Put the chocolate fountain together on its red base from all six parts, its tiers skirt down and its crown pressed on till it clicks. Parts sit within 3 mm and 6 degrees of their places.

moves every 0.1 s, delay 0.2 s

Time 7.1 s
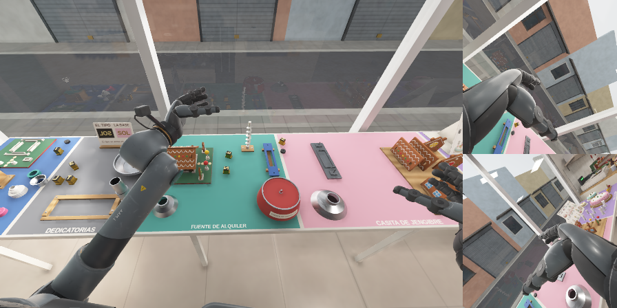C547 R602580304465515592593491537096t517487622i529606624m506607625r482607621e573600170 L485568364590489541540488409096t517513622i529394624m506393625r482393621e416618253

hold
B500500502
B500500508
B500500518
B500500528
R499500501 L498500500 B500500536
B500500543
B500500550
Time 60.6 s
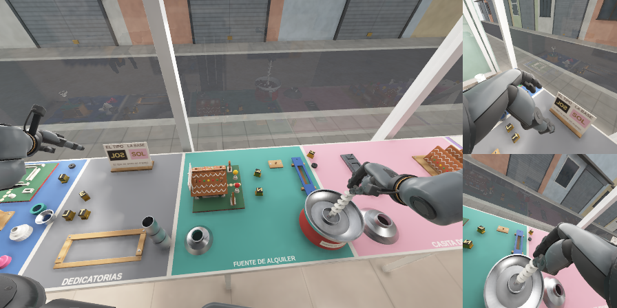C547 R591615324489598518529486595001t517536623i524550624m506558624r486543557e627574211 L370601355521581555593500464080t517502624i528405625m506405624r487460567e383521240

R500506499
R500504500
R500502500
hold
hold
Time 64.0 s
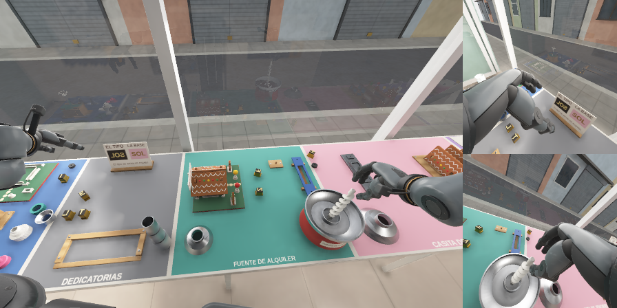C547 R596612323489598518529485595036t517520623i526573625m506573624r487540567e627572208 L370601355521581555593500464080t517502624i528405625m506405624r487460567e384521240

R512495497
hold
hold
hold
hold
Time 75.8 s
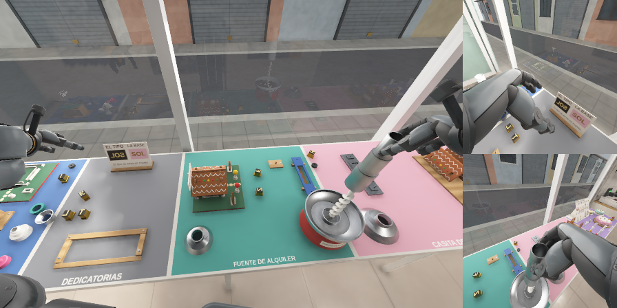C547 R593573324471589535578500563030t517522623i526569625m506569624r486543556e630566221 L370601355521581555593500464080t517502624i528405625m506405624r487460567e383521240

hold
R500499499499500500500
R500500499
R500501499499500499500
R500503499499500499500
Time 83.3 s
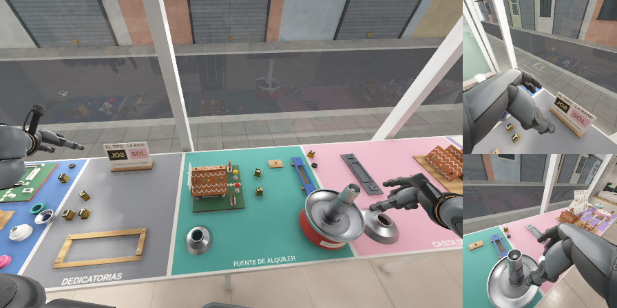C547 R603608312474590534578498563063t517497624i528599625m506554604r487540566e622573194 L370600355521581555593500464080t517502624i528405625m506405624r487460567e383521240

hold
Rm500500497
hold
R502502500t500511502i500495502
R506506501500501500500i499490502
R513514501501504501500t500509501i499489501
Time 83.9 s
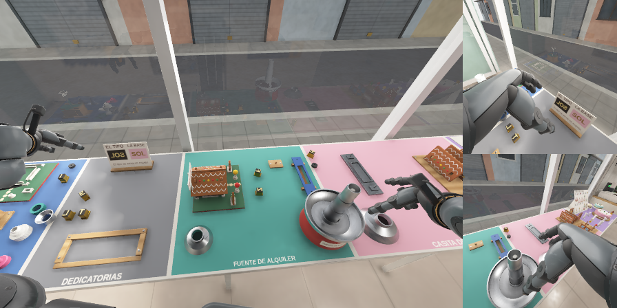C547 R603608312474590534578498563071t517487622i529605624m506544575r487540566e622573194 L370600355521581555593500464080t517502624i528405625m506405624r487460567e383521240

R522524502502507502500t500505500
R529532503502509503500t500504500
R533536503502511504500t500502500i500499500
R534537503503511504500t500511501i499489501m500500498r500500499
R535538503503511503500t500502500i500499500m500499500r500500501
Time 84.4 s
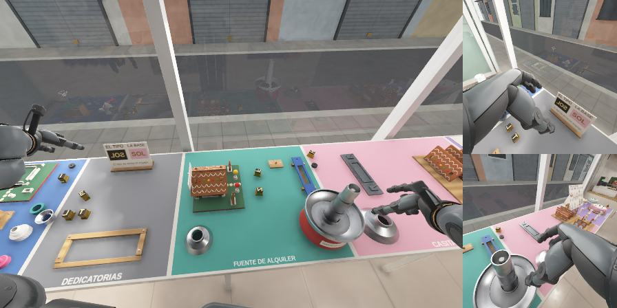C547 R612617313475589538583499555052t517500624i528593625m506544575r487540566e620577193 L370601355521581555593500464080t517502624i528405625m506405624r487460567e384521240

R535537504503511503500t500512500i499490500m500500499r500500499e492521505
R534537504502511503500t500495499i501504499m500500501r500500501e492522507
R534537504502511503500
R535537504503512503500
R534536503503511503500
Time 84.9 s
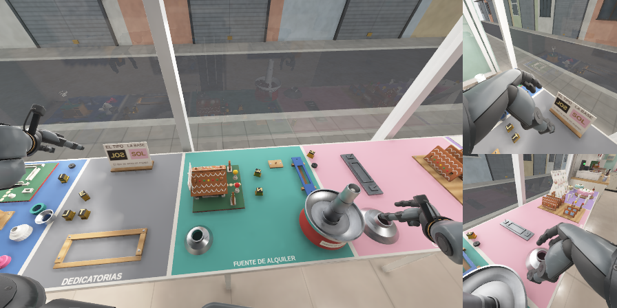C547 R630638316478585547593504538039t517509624i527585626m506544574r487540566e616586195 L370601355521581555593500464080t517502624i528405625m506405624r487460567e383521240

R532534503502510503500
R527529502502509502500
R518520502501507501500
R510511501501504501500
R504504500
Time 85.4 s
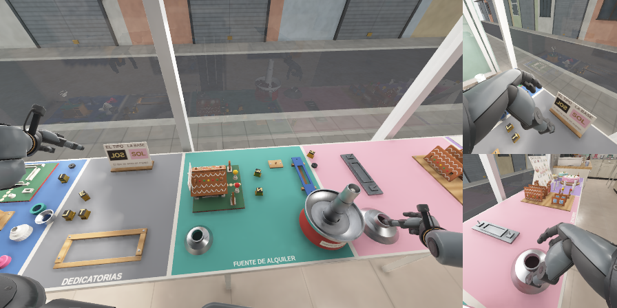C547 R647657318482582554598508520049t517502623i528591625m506544575r487540567e613596202 L370601355521581555593500464080t517502624i528405625m506405624r487460567e383521240

hold
hold
hold
hold
R500503501
R499506502
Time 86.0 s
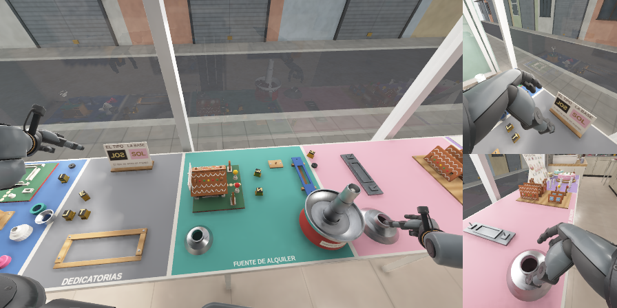C547 R650659318483581556598509517049t517502623i528591625m506544575r487540567e613597203 L370601355521581555593500464080t517502624i528405625m506405624r487460567e383521240

R498511505
R498516507
R498518508e493512510
R497516508
R497513507
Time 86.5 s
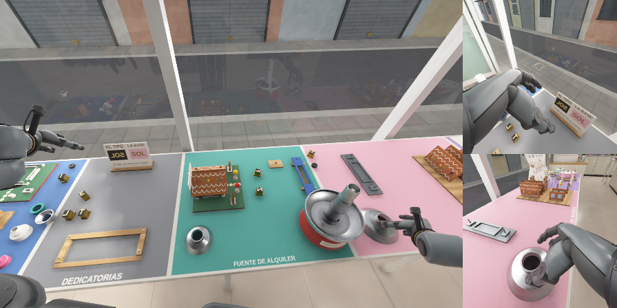C547 R649665321483581556598509517049t517502623i528591625m506544575r487540567e612600206 L370601355521581555593500464080t517502624i528405625m506405624r487460567e383521240

R498511506
R499508505
R500505503
hold
hold
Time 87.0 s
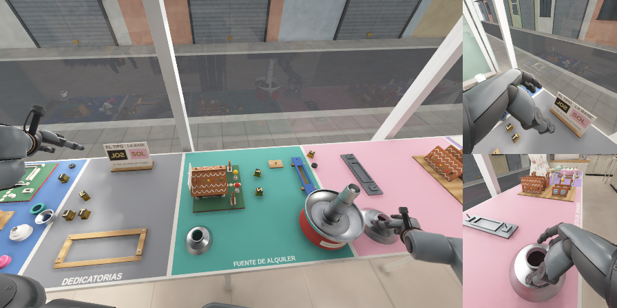C547 R648672324483581556598509517049t517502623i528591625m506544575r487540567e610604211 L370601355521581555593500464080t517502624i528405625m506405624r487460567e383521240

hold
Rt500506500i500494500
hold
Rt500506500i500495500
Rt500505500i500495500
Rt500505500i500495500
Ri500495500
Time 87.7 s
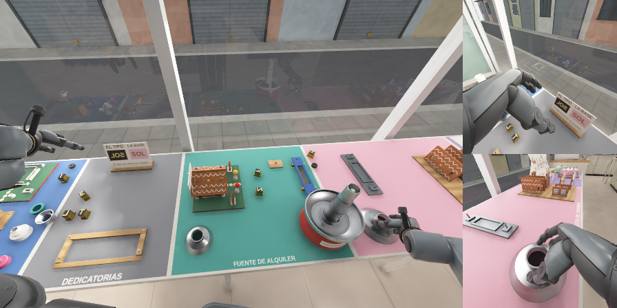C547 R648672324483581556598509517041t517507623i527585625m506544575r487540567e609604211 L370601355521581555593500464080t517502624i528405625m506405624r487460567e383521240

Rt500503500i500495500
Rt500502500i500495500
Rt500503500i500501500
Rt499500500i500499500
Rt500507500i499492499m500500499r500500499
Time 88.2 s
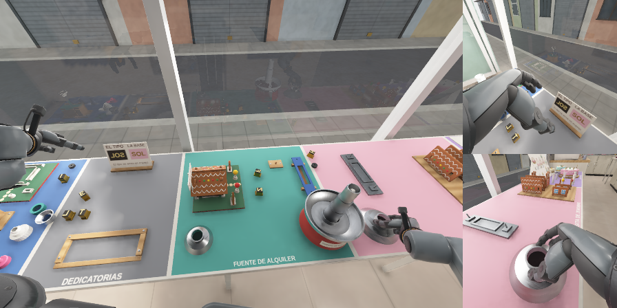C547 R648672324483581556598509517033t517512623i526579625m506544575r487540567e609604211 L370601355521581555593500464080t517502624i528405625m506405624r487460567e383521240

Rt501514499i499484498m500500497r500500497
Rt501520497i498481496
Rm500500497r500500497
Rt502521497i498480496m500500497r500500497
Rm500500497r500500497
R500499500m500500497r500500497
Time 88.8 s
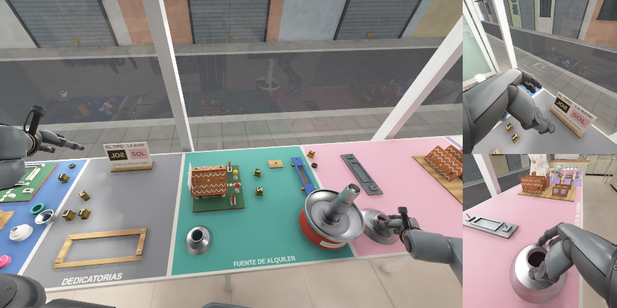C547 R648672324483581556598509517029t516514623i526577625m506544572r487540564e609604211 L370601355521581555593500464080t517502624i528405625m506405624r487460567e383521240

R500495500
R499487499m500500497r500501497
R498475499500498499500
R496464497500496499500t505521497m500500497r500501498
R493455495500494500500e512479484
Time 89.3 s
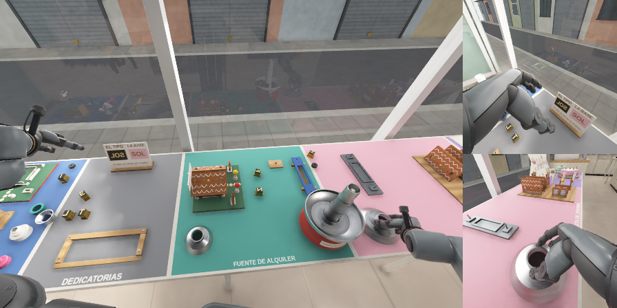C547 R648669324483581556598509517029t515514623i526576625m506544567r487541559e610603210 L370601355521581555593500464080t517502624i528405625m506405624r487460567e383521240

R491450494500492500500m500501498r500501499
R489448494500491500500
R488447494500490501500
R486447493500490501500e510470484
R484448491500490500500e506474484
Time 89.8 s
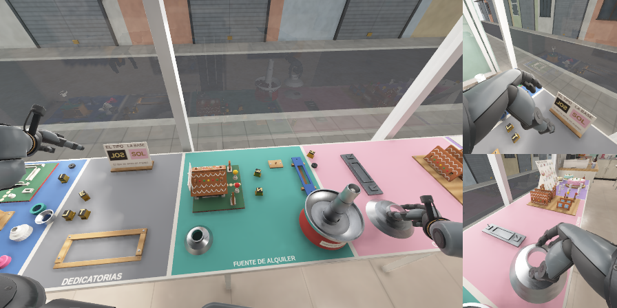C547 R644645321478582553596508528030t516514624i526577625m506545564r487542557e617591202 L370601355521581555593500464080t517502624i528405625m506405624r487460567e383521240

R482450489500490500500e503476484
R479452488500490501500e500479484
R476454487500490501500e497485484
R473457485500491500500e495488483
R470461483500491500500
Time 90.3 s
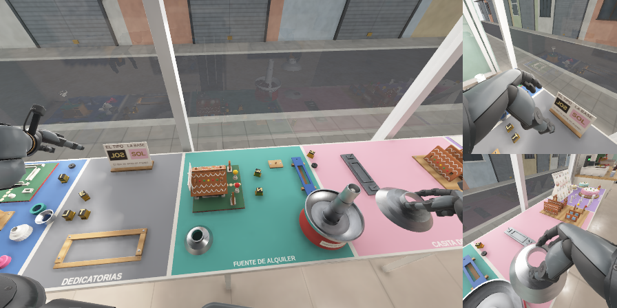C547 R634616315467582548588509546030t516514624i526577625m506545564r487542557e619576191 L370601355521581555593500464080t517502624i528405625m506405624r487460567e383521240

R466470481500490500500
R463481479500490501500
R468491481500492501500
R477497486500495500500
R487500492
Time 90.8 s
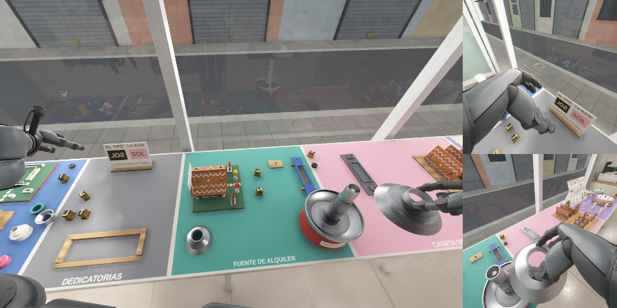C547 R618601306461582542580508559030t516514624i526577625m506545564r487542557e615573183 L370601355521581555593500464080t517502624i528405625m506405624r487460567e383521240

R495501497500499501500
hold
hold
hold
Rt505521496r500501499
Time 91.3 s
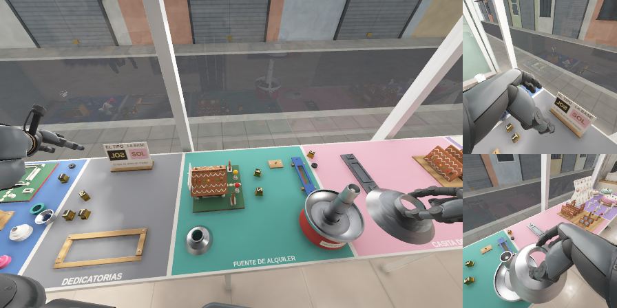C547 R611600302458582540577509563030t516514624i526577625m506545564r487542557e612574179 L370601355521581555593500464080t517502624i528405625m506405624r487460567e383521240

hold
hold
R497499504
R493499509
R487499517
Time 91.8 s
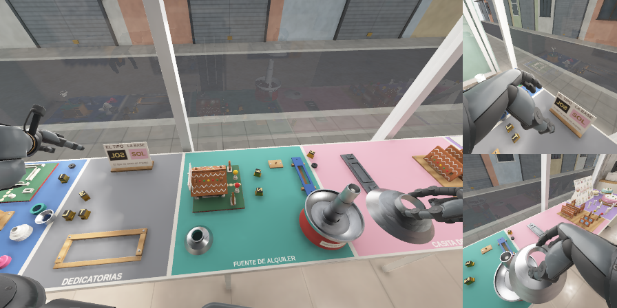C547 R611600302458581540577509563030t517515623i526577625m506545564r486543556e612574179 L370601355521581555593500464080t517502624i528405625m506405624r487460567e383521240

R482499524
R479499528499500500500
R478499529
R479501528
R481503524
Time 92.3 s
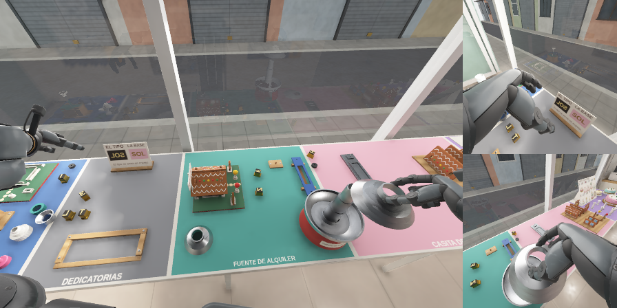C547 R603600312458582540577509563030t517515623i526577625m506545564r486543556e620571190 L370601355521581555593500464080t517502624i528405625m506405624r487460567e383521240

R486508517
R492513510500500500500
R496518504
R499519501
R500514500
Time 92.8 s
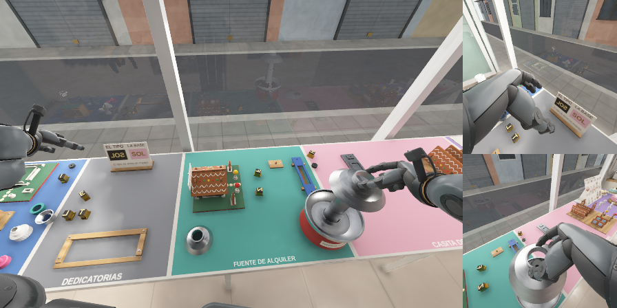C547 R594604323458582539577510563030t517515623i526577625m506545564r486543556e628566205 L370601355521581555593500464080t517502624i528405625m506405624r487460567e384521240

R500508500
R500504499
hold
hold
R500499500
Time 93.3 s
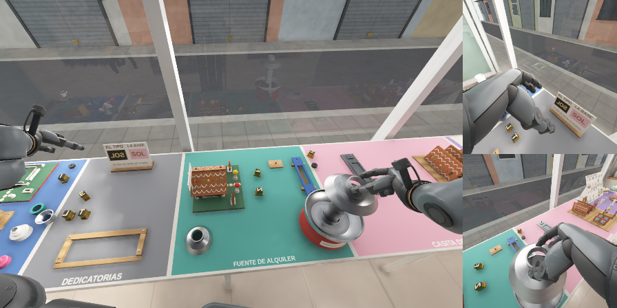C547 R594611324458582539577510563030t517515623i526577625m506545564r486543556e628567206 L370601355521581555593500464080t517502624i528405625m506405624r487460567e383521240

hold
hold
Rt503520497i498479495
R499500500500500499500
R499501500
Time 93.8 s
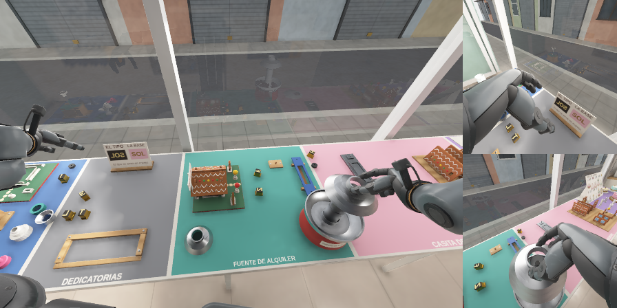C547 R594610324458582539577510563030t517515623i526577625m506545564r486543556e628567206 L370601355521581555593500464080t517502624i528405625m506405624r487460567e383521240

R499502500500500499500
R499505500500500499500
R499508500500500499500
R500512500
R501516500
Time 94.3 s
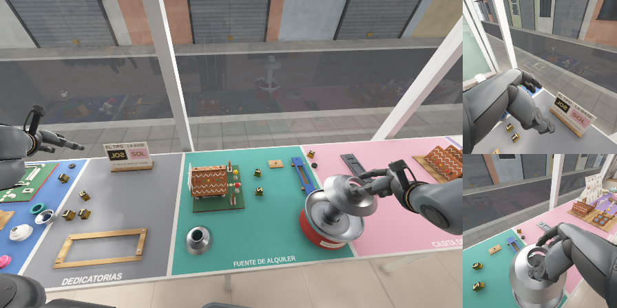C547 R593612324459583539577508563030t517514624i526576625m506545564r486543556e628567207 L370601355521581555593500464080t517502624i528405625m506405624r487460567e383521240

R500520500
R500522500
R500522500
R500522499
R500522499
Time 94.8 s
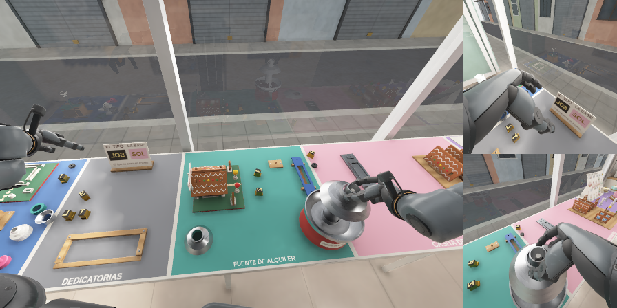C547 R593621324460583539577508563030t517514624i526576625m506545564r486543556e627570207 L370601355521581555593500464080t517502624i528405625m506405624r487460567e383521240

R500522500
R500523500
R500522500
R500519500
R500515500
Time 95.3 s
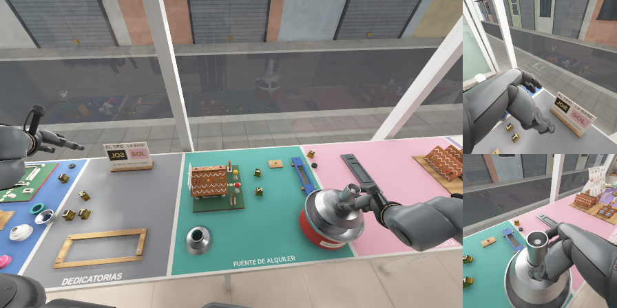C547 R593634324460583539577508563030t517514624i526576625m506545564r486543556e626575208 L370601355521581555593500464080t517502624i528405625m506405624r487460567e383521240

R500510500
R500506500
hold
hold
hold
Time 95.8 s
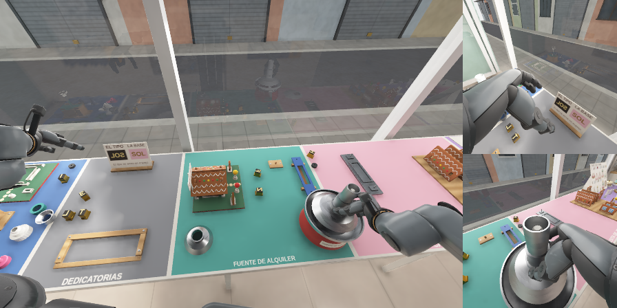C547 R594641324459583539577508563030t517514624i526576625m506545564r486543556e625579208 L370601355521581555593500464080t517502624i528405625m506405624r487460567e383521240

Rt501511499i499490499
Rt500501500i500500501
Rt500499500i500501500
Rt500498500i500501500
Rt500498500i500501499
Rt500498500i500502500
